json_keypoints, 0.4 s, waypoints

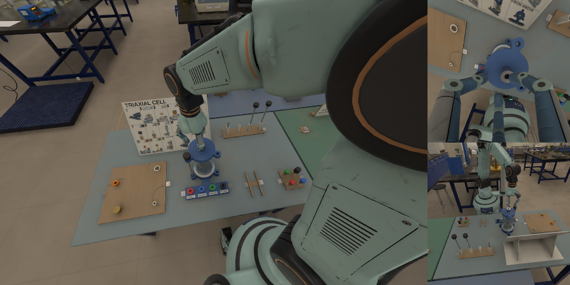R 364 216 276, 0 1 -100, -18 -98 -1, 43, tips 0 -30 147, 25 14 147, -26 14 147. Base. Camera 41 198 718, 56 -9 -82, -16 -99 0
{"arm": {"points": [363.7, 215.1, 396.2, 369.3, 246.6, 276.4, 357.8, 184.8, 276.1], "thumb": [0.0, -29.6, 147.0], "index": [25.2, 14.5, 146.6], "middle": [-25.8, 14.4, 146.6]}, "base": [0.0, 0.0, 0.000]}

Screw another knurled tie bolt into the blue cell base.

{"arm": {"points": [419.6, 134.7, 391.9, 405.0, 162.6, 272.0, 434.7, 107.2, 271.9], "index": [25.3, 14.5, 146.5], "middle": [-25.7, 14.3, 146.7]}, "base": [0.0, 0.1, 0.000]}
